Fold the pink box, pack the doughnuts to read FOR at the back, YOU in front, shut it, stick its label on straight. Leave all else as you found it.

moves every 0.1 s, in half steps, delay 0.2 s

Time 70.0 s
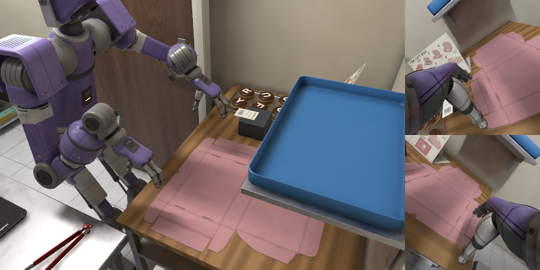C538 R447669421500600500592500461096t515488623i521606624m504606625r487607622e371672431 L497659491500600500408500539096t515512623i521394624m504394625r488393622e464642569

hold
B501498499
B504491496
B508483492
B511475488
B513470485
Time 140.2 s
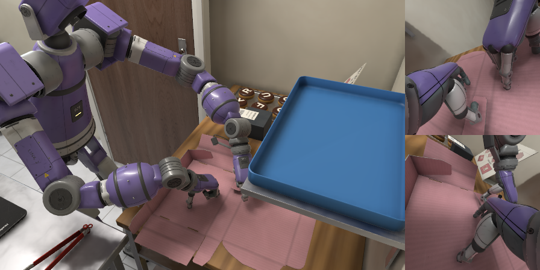C538 R492702423502600501586498551065t518490622i516597626m506544574r490540566e400657392 L523701427502599490483510598029t516484607i516422607m506456575r490460566e481629513

hold
Ri502496501
Ri502496501
hold
Ri502495501
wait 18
R494518501t499512504i500491502 L490492512502500502500t499504503i499497504
R494514501t498515502i500490498 L477482525t499508511i499491513
R494512499t498518495i500489493 L470476533504500501500t500511515i499486517
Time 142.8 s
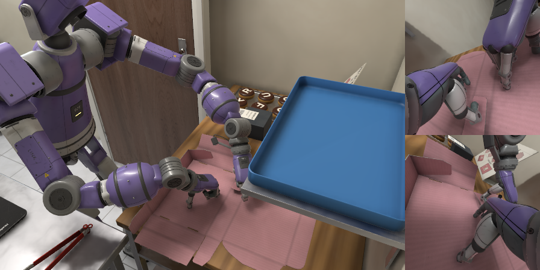C538 R492702423502600501586498551066t518490622i516597626m506544574r490540566e400657392 L523701428502599490483510598029t516484607i516422607m506456575r490460566e481628514

R496506499t498515495i500488491 L468478532504502501500t501514513i500488512
R494482493500500500500t500516490i501489485 L468480530504502501500t501516507i500486504
R490450490501500496500t500509490i500496492 L466488530507500503500t501515501i500488499
R481434486503500495500t500507491i500496493 L465494526t499509499e502480530
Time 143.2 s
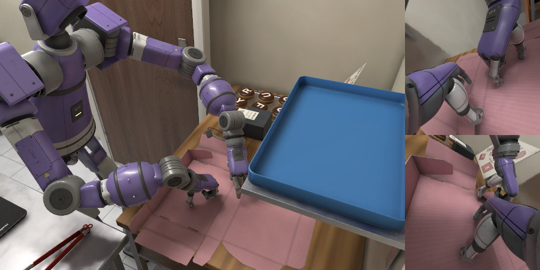C538 R491701423500600500586500551040t515508618i515582615m506544574r490540566e400657391 L515696435502600493484507598058t516502624i515403626m506456575r490460566e482623525

R470438482503500495500t500503497i499500500 L462502523504500501500t499505499r500500501
R448458477503500497500t500511497i501490498m500500498r500501499 L463508520504500501500
R424474471503500495500t500502497i500499498m501500500r500501500 L463510520
R410490472503500497500t500503500i501496499m500500499 L463514520504500501500
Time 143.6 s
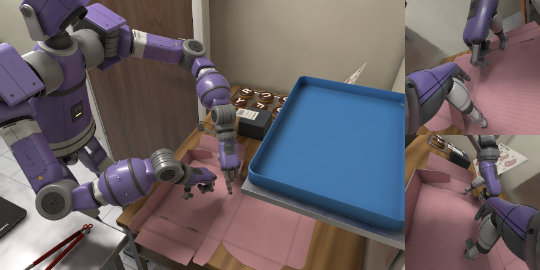C538 R485688420504600502586496551029t516516610i516577610m506544574r490540566e394656384 L508695440501600497483504599070t515512623i515397625m506456575r490460566e482620531

R410494470503500495500t501497498i500504499m500500501r500500501 L463512518
R408496471503500497500 L465514518504500501500
R410496470503498497500t500498498 L467516517
R408496471503500497500 L478520511502500502500
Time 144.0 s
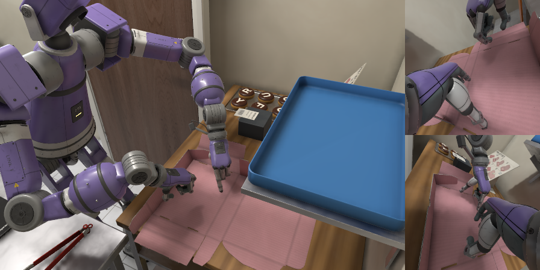C538 R466686414507600504586492550028t516517607i516577608m506544574r490541566e374655376 L501697444501600499483501599070t515512623i515397625m506456575r490460566e481621535

R410498470503500495500 L489522504
R410498470503500495500 L496524501
R414496472503500497500 L500524500
R448498485 L500516500
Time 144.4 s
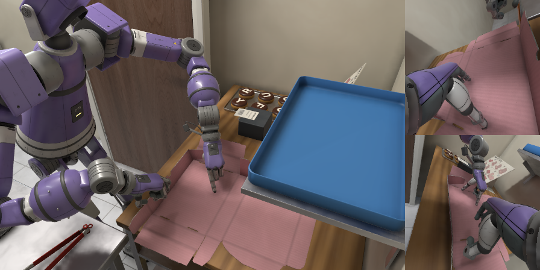C538 R447685408511599506586488550029t516517607i516578607m506544574r490541566e352648370 L498702446500600500483500599071t515512623i515397624m506456575r490460566e480623536

R483502496502498500500 Li501497499
R502502500 Li501496499
Li501495499
Lt500497501
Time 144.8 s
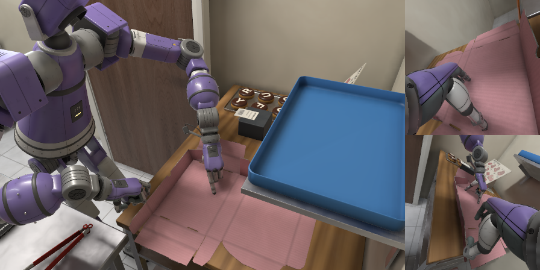C538 R440685406512599507585486551029t516517607i516578607m506544574r490541566e345642367 L498702445501600499483501599072t515514622i515397625m506456575r490460566e480623536

Li501495498
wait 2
Li500494498
Lt499497501
Li500493498
hold
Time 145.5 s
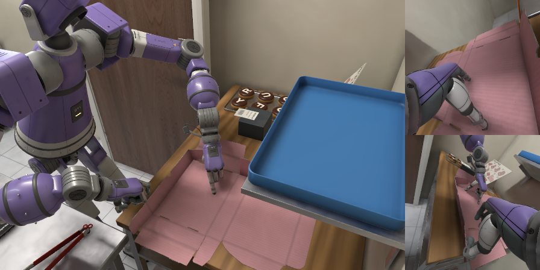C538 R440685406512599507585486551029t516517607i516578607m506544574r490541566e345642367 L498702446501600500483501599072t515513623i515395624m506456575r490460566e480623536

R503508497500504500500 Lt500496501
R507532494500510500500
R510552492500512500500 Li501498500
R509560494500512500500 Lt500495501
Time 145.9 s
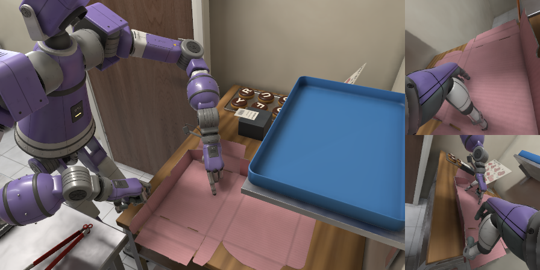C538 R441686405512599507586486549029t516517607i516578607m506544574r490541566e344643368 L498702446500600500483500599074t515513623i515392622m506456575r490460566e480623535

R515554493500510500500 Li501500500
R533534485500508500500
R555512478 Li501501500
R565502480500496500500 Lt500495501
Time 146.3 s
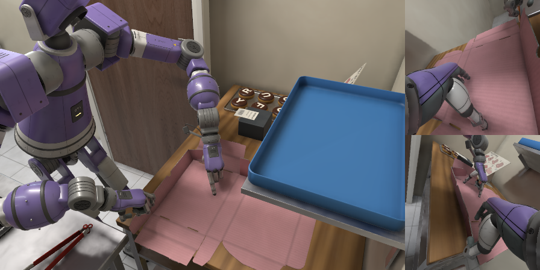C538 R443697404512599506590486542029t516517607i516578607m506544574r490541566e346649373 L498702446500600500483500599074t515513622i515392622m506456575r490460566e480623535

R569500487500488500500 Lt500494501i501502501
R570500501500484500500 Lt499495501i500503501
R567500518500484500500 Li500505502
R561500534500484500500 Li500507502
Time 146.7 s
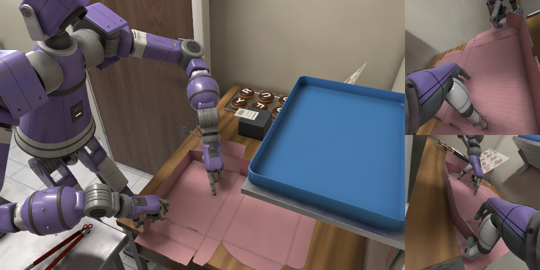C538 R456698401512599507588486546029t516516607i516578607m506544574r490541566e360652373 L498702446500600501483499598073t515512622i516391622m506456575r490460566e480623535

R553500548500484500500 Li500508503
R540500561500484500500 Li500510503
R527500566500484500500 Li500511504
R512500555500488500500 Li501512503
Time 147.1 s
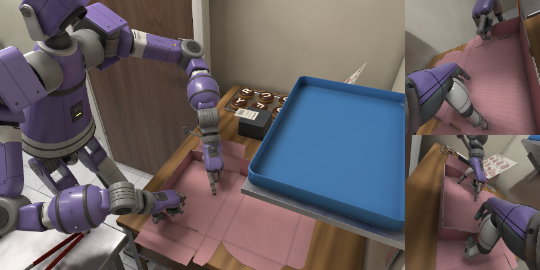C538 R468698408511599508582486556029t516516607i516578607m506544574r490541566e374656377 L498702445500600500483500599073t515513622i515393623m506456575r490460566e480623535

R501500543500490500500 Li501513503
R494500538500492500500
R490500539500492498500 Li501513503
R481502545500490500500
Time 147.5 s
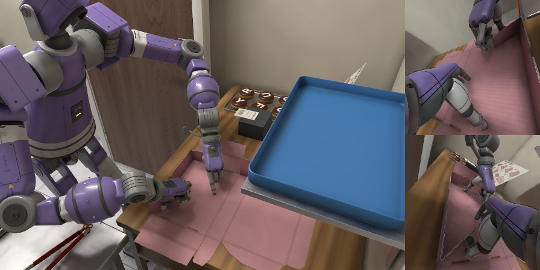C538 R470698420510599509576487564029t516516607i516578607m506544574r490541566e378658380 L498702445501600499483501599072t515513622i515396624m506456575r490460566e480624535

R475502544500488500500
R480502529
R491492508502500498500
R503464487507510492500 Li501512503
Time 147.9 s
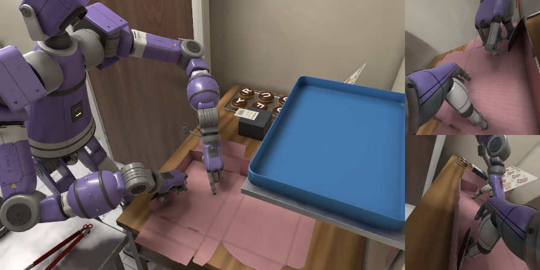C538 R466698428510599509572486569029t516516607i516578607m506544574r490541566e376659381 L498702445501600499483501599071t515513622i515396624m506456575r490460566e480624536

R501442477512518487500
R477448480515524484500
R453470490515524483500
R434492496514524481500
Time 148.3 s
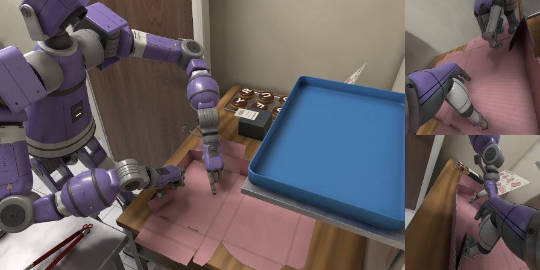C538 R465690426517598514576478561029t516516607i516578607m506544574r490541566e369658379 L498702445501600499483501599071t515513622i515397624m506456575r490460566e480623536

R434512498512522481500
R458536495509516486500
R489546488506510490500
R513534485
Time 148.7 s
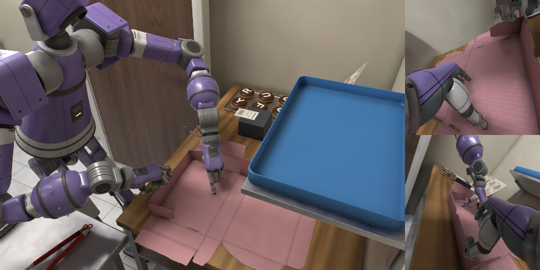C538 R453689425532593519581463546029t516516607i516578607m506544574r490541566e348657381 L498702445501600499483501599071t515513622i515397624m506456575r490460566e480624536

R523512485500502500500
R528502486
R520492481497498505500
R502466473493490514500
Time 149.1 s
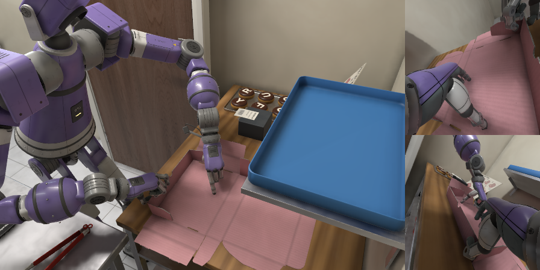C538 R456694423536591519581460542029t516516607i516578607m506544574r490541566e350658381 L498702445501600499483501599070t515512623i515398625m506456575r490460566e480624536

R490446455488486521500
R503460428486486521500e533456446
R523482407487488517500
R537498398491490514500
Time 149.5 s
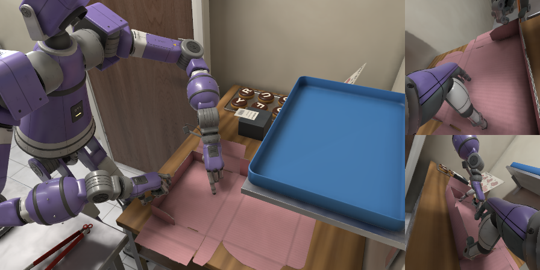C538 R456687415525596515582471550029t516516607i516578607m506544574r490541566e356651372 L498702445501600499483501599070t515512623i515398625m506456575r490460566e480623536

R541504395493492514500
R543504395492492512500
R541510397490490512500
R535528408490492512500
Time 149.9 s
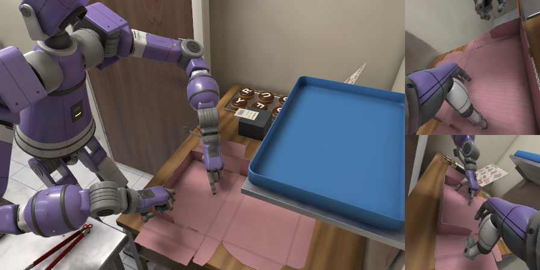C538 R463687391513599510580484558029t516516607i516578607m506544574r490541566e366645366 L498702445501600499483501599070t515512623i515398625m506456575r490460566e480623536

R527550427494494510500
R513574454
R502578479
R496550493
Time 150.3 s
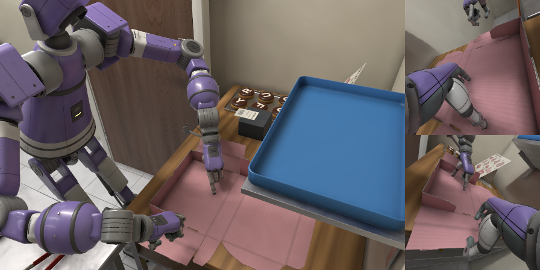C538 R468694376506600507578491562029t516516607i516578607m506544574r490541566e377645367 L498702445501600499483501599070t515512623i516398625m506456575r490460566e480623536

Li500511502
hold
R502502500498500500500
R502502500
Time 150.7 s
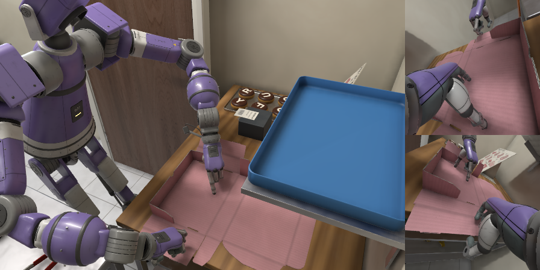C538 R468702375506600506578491562029t516516607i516578607m506544574r490541566e377647368 L498702445501600499483501599070t515512623i515398624m506456575r490460566e480623536

hold
hold
hold
R502500500
hold
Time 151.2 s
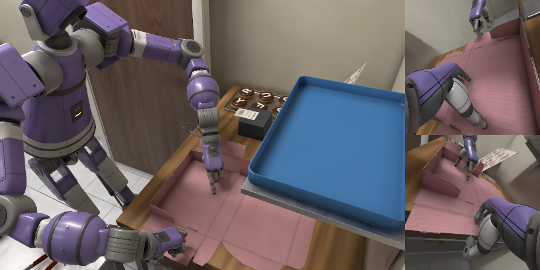C538 R468702375506600505578492562029t516516607i516578607m506544574r490541566e377647368 L498702445501600499483501599070t515512623i515398624m506456575r490460566e480623536

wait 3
Li501510503
R502502500 L499516506t500496501
hold
Li501510502
hold
Li501509502
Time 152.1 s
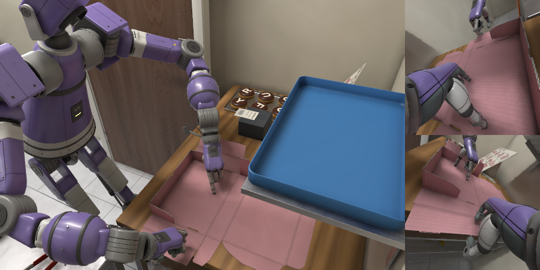C538 R468702375506600506578492562029t516516607i516578607m506544574r490541566e377647368 L498702445501600499483501599070t515512622i515399625m506456575r490460566e480623536

hold
hold
Li501510502
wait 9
Li500510502
hold
hold
hold
hold
hold
hold
hold
hold
R503510503510500488500
R503520505519500475500 Li501510502
R501526506524500470500
R502522508522500471500
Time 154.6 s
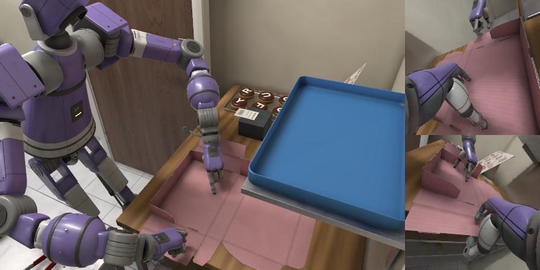C538 R469704375514598512577481562029t516516607i516578607m506544574r490541566e376649370 L498702445501600499483501599070t515512622i515399625m506456575r490460566e480623536

R508514519514500481500
R514504526
R512488520
R506478507
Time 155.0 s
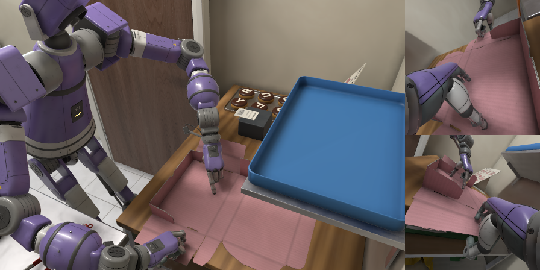C538 R470707379528593523573464559029t516516607i516578607m506544574r490541566e375654375 L498702445501600499483501599070t515512622i515399625m506456575r490460566e480623536

R503470503498500502500
R504464507497500505500
R509452514493500508500
R513444522490500512500
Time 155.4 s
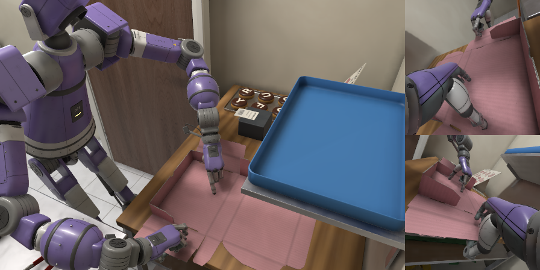C538 R471700381526594521573467559029t516516607i516578607m506544574r490541566e373652373 L498702445501600499483502599070t515513622i515399625m506456575r490460566e480623536

R520440535489500515500
R523446542489500515500
R528456553491500514500
R531466559491500514500
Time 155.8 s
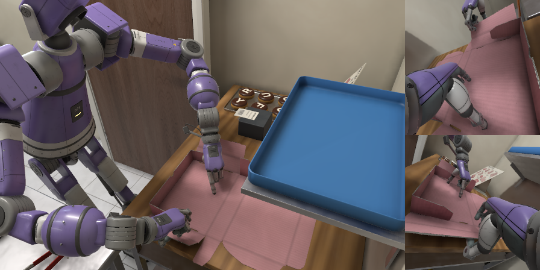C538 R474690387518597514576477561030t516516607i516578607m506544574r490541566e376648369 L498702445501600499483502599070t515513622i515399625m506456575r490460566e480623536

R532480563489500515500
R532492561488500513500
R528504555493500508500
R527504541t501500500
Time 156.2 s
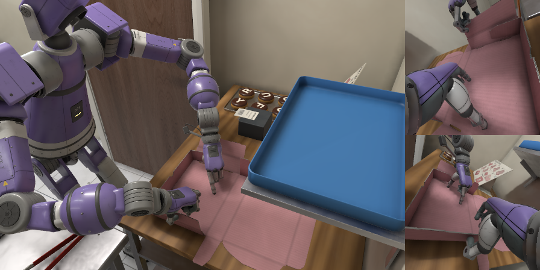C538 R481685400508600506578491562030t516516607i516578607m506544574r490541566e387647371 L498702445501600499483502599070t515512622i515399625m506456575r490460566e480623536

R531484500500508500500
R535460452502514498500
R534458421502516498500t500501500
R531474407502514500500
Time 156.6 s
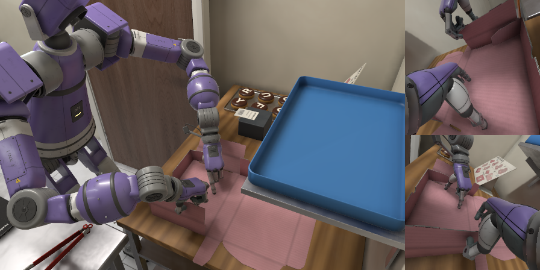C538 R486681400508600505580491559030t517516607i516578607m506544574r490541566e392646372 L498702445501600499483501599070t515513622i515399625m506456575r490460566e480623536

R528496404502512500500
R526512404500510500500
R523530409500508500500
R519542418500508498500
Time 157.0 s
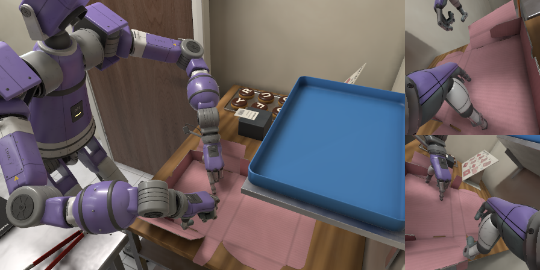C538 R492679380509599506585490551029t516517607i516578607m506544574r490541566e396641370 L498702445501600499483501599070t515513622i515399625m506456575r490460566e480623536

R511562448498506498500
R504578472
R498588492
R497582497
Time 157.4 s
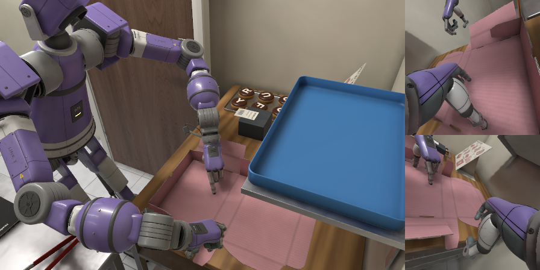C538 R494691368509599505587489548029t516517607i516578607m506544574r490541566e400641373 L498702445501600499483502599070t515513622i515399625m506456575r490460566e480623536

R498552500500500500500
R500522500
hold
hold
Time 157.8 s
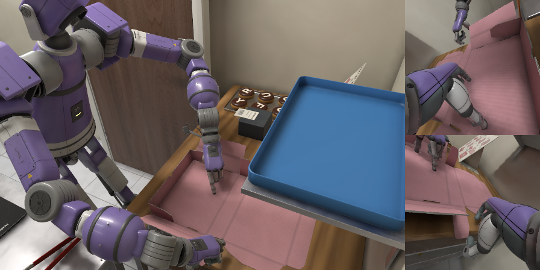C538 R494702368509599505587489548029t516517607i516578607m506544574r490541566e402643376 L498702445501600499483502599070t515513622i515399625m506456575r490460566e480623536

hold
hold
hold
hold
Li500510502
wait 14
Li501510503
hold
Li501510502
Li501509502
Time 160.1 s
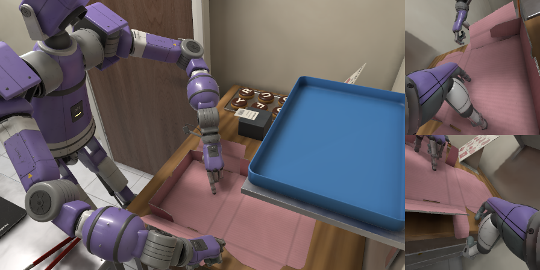C538 R494702368509599505587489548029t516517607i516578607m506544574r490541566e402643376 L498702445501600499483501599069t515512622i515399625m506456575r490460566e480623536

Lt501495501i501508502
Li501508502
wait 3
Lt500496500
Li500508501
hold
R502508500503500495500
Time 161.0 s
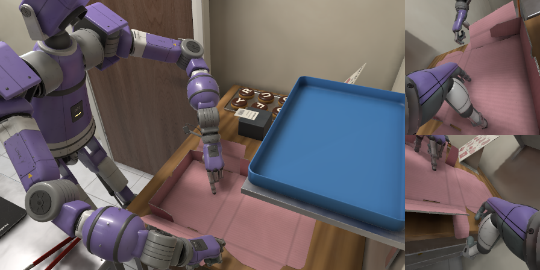C538 R494702368509599505587489548029t516517607i516578607m506544574r490541566e402643376 L498702445501600499483501599069t515512622i516398625m506456575r490460566e480623536

R500518502509500484500
R499526504514500472500 Li500510503
R501526504518500468500 Li500511503
R504518507515500474500 Li501511503
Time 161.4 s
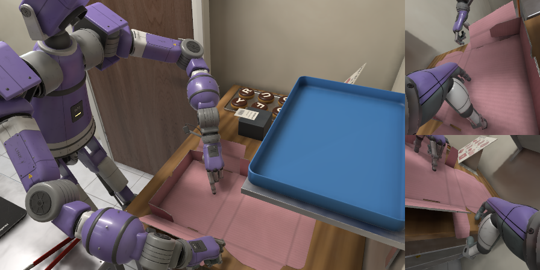C538 R494705369520597511585478547029t516517607i516578607m506544574r490541566e400646378 L498702445501600499483501599070t515512622i515398624m506456575r490460566e480623536

R509510514507500486500
R510496516 Li501510502
R506482509
R504472507498500502500e484496485
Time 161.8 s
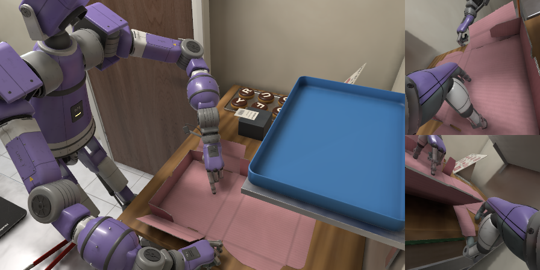C538 R495707371532593517582464545029t516517607i516578607m506544574r490541566e400650381 L498702445501600499483501599069t515511622i515399625m506456575r490460566e480623536

R508466517499500504500e486496483
R513458524497500507500e490492484
R517450529494500511500
R519446531493500514500
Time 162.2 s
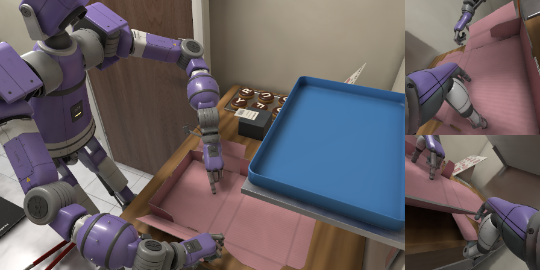C538 R497699375529594516583467545029t516517607i516578607m506544574r490541566e397649378 L498702445501600499483501599069t515511622i515399625m506456575r490460566e480623536

R521452539493500514500
R524462546493500514500t499499500
R530468555491500514500
R534482560491500516500
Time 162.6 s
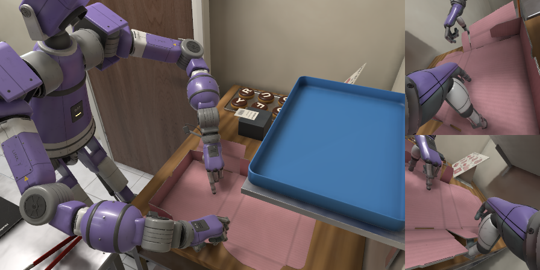C538 R501689382520597510585478547029t516516607i516578607m506544574r490541566e400645376 L498702445501600499483501599069t515511622i515399625m506456575r490460566e480623536

R534494564493500516500
R532508563494500511500
R532520561t501501500
R529532559
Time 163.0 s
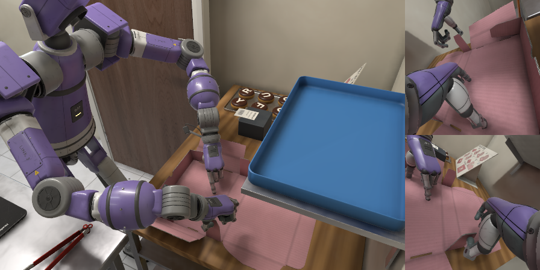C538 R506687393510599506587488548030t515516607i516578607m506544574r490541566e409642381 L498702445501600499483501599069t515511622i515399625m506456575r490460566e480623536

R526542552
R521550542
R517554533500500500500
R511542520
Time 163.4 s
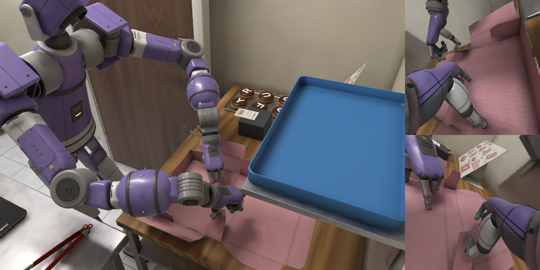C538 R512694405509599505587490548029t516517607i516578607m506544574r490541566e415644389 L498702445501600499483501599069t515511622i515399625m506456575r490460566e480623536

R506522509
hold
Li500510502
R500502500
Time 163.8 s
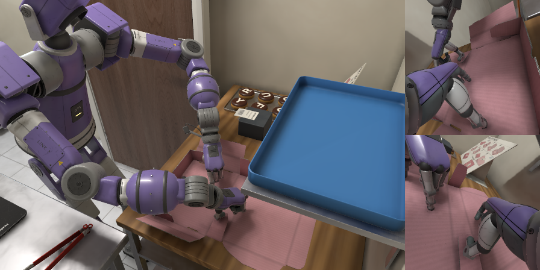C538 R513701408509599505587490548029t516517607i516578607m506544574r490541566e417645392 L498702445501600499483501599069t515511622i515399625m506456575r490460566e480623536

R500502500
hold
hold
hold
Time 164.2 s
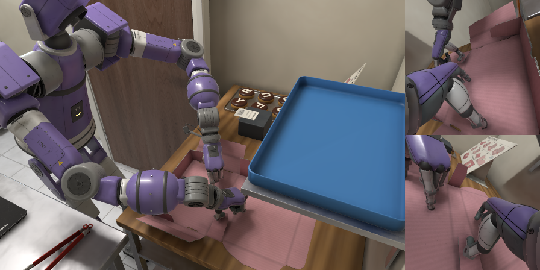C538 R513701408509599505587490548029t516517607i516578607m506544574r490541566e417645392 L498702445501600499483501599069t515512622i515399625m506456575r490460566e480623536

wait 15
Li501510502
hold
hold
hold
hold
hold
hold
hold
hold
hold
hold
hold
hold
hold
Lt501497500
hold
Lt501497501
hold
hold
hold
R491490488500494500500t500504499i500497500
R482476475500490500500t500506499i500495500
R479470468500488500500i500495500 Lt501496501i500509502
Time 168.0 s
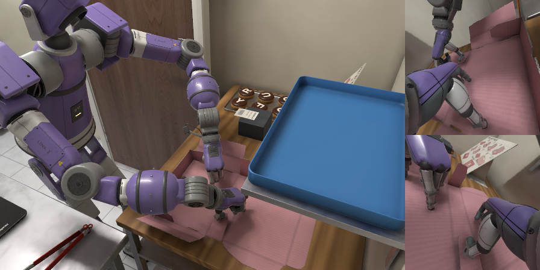C538 R512699407509599505586490550026t516519607i516576607m506544574r490541566e416645392 L498702445501600499483501599068t516511622i516400625m506456575r490460566e480623536

R477472470500488502500i500495500
R477474468500488502500i500495500
R478476466500488500500i501495500 Lt502497500
R478482466500486500500t500496500i501495500
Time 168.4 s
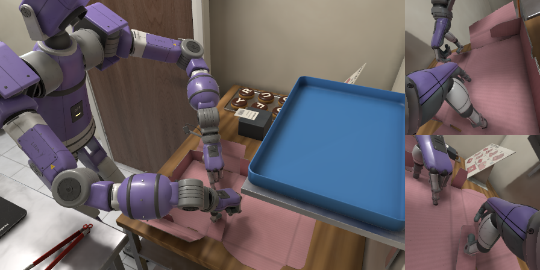C538 R508694401508600505582490556019t516523606i517570607m506544574r490541566e412644385 L498702445501600499483501599068t515511623i515400625m506456575r490460566e480623536

R481490467500486500500i501495500
R480494465500486500500i500495500 Lt502496501
R480498465502486502500i500495500 Lt503496501
R480502463500484502500i501495500
